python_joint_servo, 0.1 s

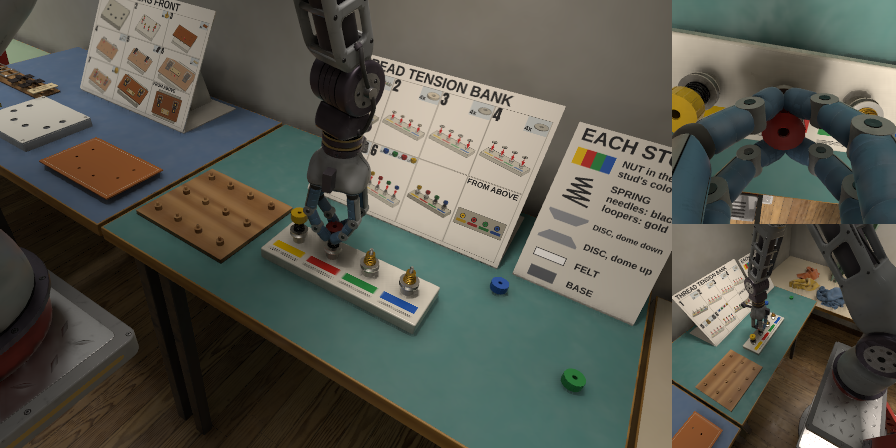R joints 14 44 116 1 20 64, 643 -121 88, 0 1 -100, 19 -98 -1, 0, tips 19 -7 146, 18 7 146, -18 7 146, -18 -7 146. Torso joints 573. Base. Camera 120 -429 575, 68 40 -62, 55 -84 6
arm.servo_j([0.253, 0.771, 2.028, 0.015, 0.349, 1.111])
arm.gripper.move(0.000)
arm.move_thumb(0.019, -0.007, 0.146)
arm.move_index(0.018, 0.007, 0.146)
arm.move_middle(-0.018, 0.007, 0.146)
arm.move_ring(-0.018, -0.007, 0.146)
torso.move(0.573)
base.move(0.000, 0.000, 0.000)

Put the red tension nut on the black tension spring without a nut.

arm.servo_j([0.250, 0.772, 2.025, 0.010, 0.352, 1.650])
arm.move_thumb(0.019, -0.002, 0.144)
arm.move_index(0.018, 0.000, 0.143)
arm.move_middle(-0.018, 0.001, 0.144)
arm.move_ring(-0.018, -0.001, 0.143)
